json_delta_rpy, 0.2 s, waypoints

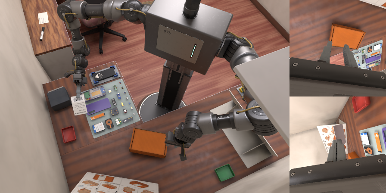R 460 -440 197, 85 43 -31, -26 -16 -95, 0. L 510 165 294, 4 -14 -99, 27 -95 14, 30. Base. Camera 835 136 1352, -42 -18 -89, -44 90 3

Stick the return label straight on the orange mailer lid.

{"right": {"position": {"x": 4.0, "y": 54.4, "z": -6.2}, "rotation": {"roll": -0.6, "pitch": -0.3, "yaw": -3.0}}, "left": {"position": {"x": 0.0, "y": 0.2, "z": 0.1}}}
